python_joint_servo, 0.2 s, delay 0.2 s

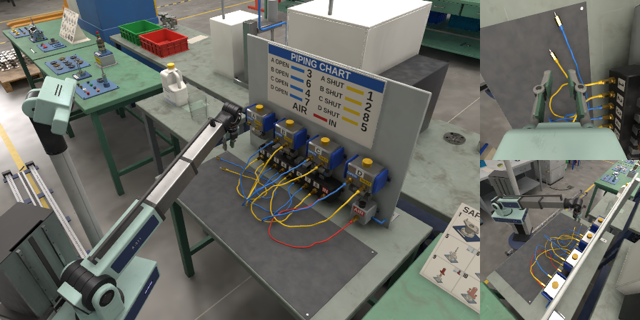R joints -74 105 199 199 14 -98 -62, 232 835 162, -20 17 -97, 65 76 0, 28. Torso joints 519. Base. Camera 750 -449 1125, -27 75 -61, 95 31 -4
arm.servo_j([-1.293, 1.837, 0.199, 0.199, 0.240, -1.715, -1.086])
arm.gripper.move(0.028)
torso.move(0.519)
base.move(0.000, 0.000, 0.000)

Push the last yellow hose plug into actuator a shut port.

arm.servo_j([-1.317, 1.749, 0.199, 0.199, 0.265, -1.717, -1.445])
